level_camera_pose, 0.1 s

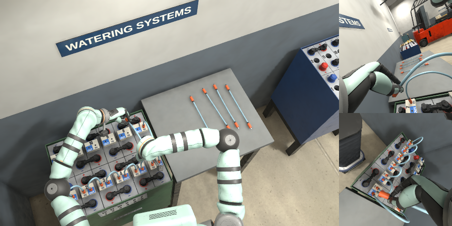R -50 1313 446, 46 83 32, -86 51 -6, 0, tips 14 33 104, 14 49 106, 6 38 52. L -153 1298 599, 42 90 -6, -67 26 -70, 0, tips 11 -30 105, 14 -46 106, 6 -38 52. Base. Camera 2394, 2 90 44, 100 -2 0
R487828362546583532414551494000t500500500i500500500m500500500 L462825400542590494433526430000t500500500i500500500m500500500 B500500500

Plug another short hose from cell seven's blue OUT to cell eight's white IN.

R488828362546583532414550494000t502523490i503477489 L462825400542591494433526430000t504473488i505526487 B499522496
